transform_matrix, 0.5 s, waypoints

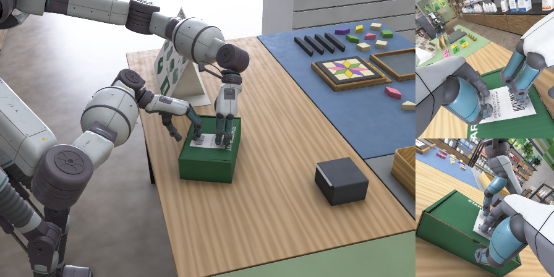R 622 -54 96, 28 -5 -96, 94 -19 29, 40, tips 21 28 153, 30 88 154, 6 88 154. L 734 -81 103, -14 -8 -99, -4 100 -7, 17, tips 23 -42 152, 30 -80 155, 6 -78 153. Base. Camera 713 -1281 941, -1 82 -58, 100 -1 -4
right matrix: 0.193 0.940 0.281 0.622 0.981 -0.186 -0.052 -0.054 0.003 0.285 -0.958 0.096; gripper: 0.040; thumb: 0.021 0.028 0.153; index: 0.030 0.088 0.154; middle: 0.006 0.088 0.154
left matrix: -0.990 -0.038 -0.138 0.734 -0.027 0.997 -0.078 -0.081 0.140 -0.073 -0.987 0.103; gripper: 0.017; thumb: 0.023 -0.042 0.152; index: 0.030 -0.080 0.155; middle: 0.006 -0.078 0.153
base: 0.000 0.000 0.000

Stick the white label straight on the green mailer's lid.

right matrix: 0.190 0.940 0.285 0.623 0.982 -0.184 -0.048 -0.054 0.007 0.289 -0.957 0.084; thumb: 0.021 0.028 0.154
left matrix: -0.989 -0.038 -0.146 0.734 -0.028 0.997 -0.073 -0.079 0.148 -0.069 -0.987 0.095; gripper: 0.023; thumb: 0.021 -0.037 0.153; index: 0.030 -0.078 0.154; middle: 0.006 -0.079 0.154
